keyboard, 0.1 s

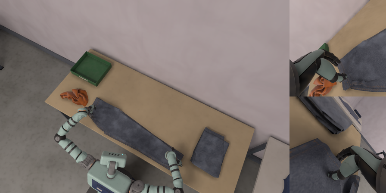R 326 1927 277, -6 100 4, 87 7 -48, 41, tips 13 11 105, 18 65 105, 3 65 105. L -437 1740 702, 1 100 0, -33 0 -94, 36, tips 13 -15 105, 17 -64 105, 3 -64 105. Base. Camera 2741, 2 90 44, 100 -2 0

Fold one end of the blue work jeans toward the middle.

R> a1 x8 thumb 0 1 0 index 0 -2 0 middle 0 -2 0 L> x1
